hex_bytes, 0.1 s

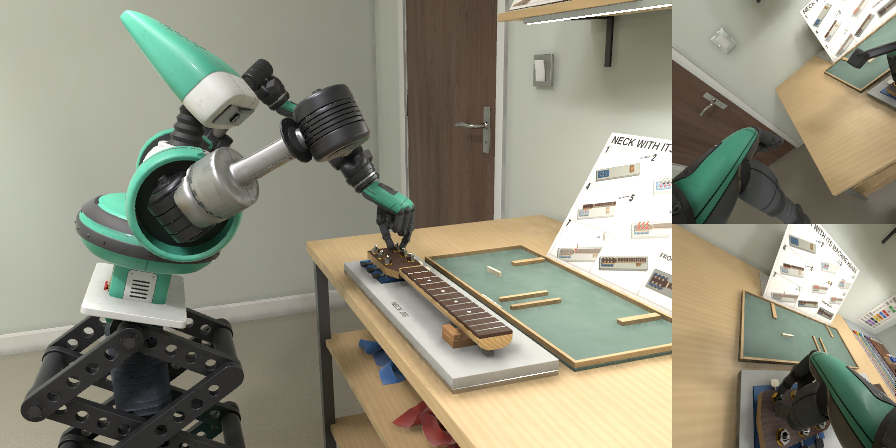R 112 366 1252, 0 100 0, 95 0 -32, 3, tips 13 33 124, 16 57 126, 7 45 63, -10 43 56, -22 42 50. L -83 209 1538, 0 100 0, -97 0 -26, 96, tips 15 12 123, 21 -106 124, 4 -106 125, -13 -107 122, -28 -104 102. Base. Camera 432, -1 25 97, 100 5 0

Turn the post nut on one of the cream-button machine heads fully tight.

8008018067FE7FF8E8FFF800800800800800800800800800800800800800800800800800800800800800000800800800800800800800800800800800800800800800800800800
